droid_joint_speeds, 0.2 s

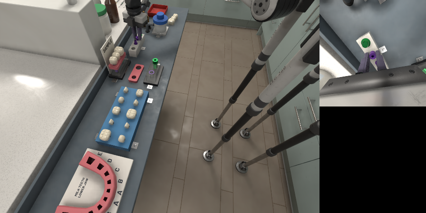R joints 47 93 -95 97 93 -84 -32, 768 17 914, 0 1 -100, -99 13 0, 19. Torso joints 675. Base. Camera 378 669 1403, 21 -50 -84, -93 -37 -1

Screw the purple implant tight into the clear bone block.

[0.00, 0.00, 0.00, 0.00, 0.00, 0.00, 0.00, 0.89, 0.000, 0.000, 0.000, 0.00]
